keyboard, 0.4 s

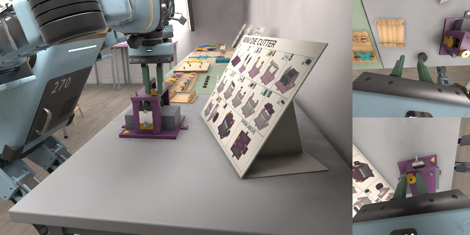R -69 169 732, 0 100 0, -99 0 15, 24. L -57 124 1046, 0 100 0, -44 1 -90, 34. Base. Camera 311, -1 33 94, 100 4 0

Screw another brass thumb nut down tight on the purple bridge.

R> d1 w1 e50 x11
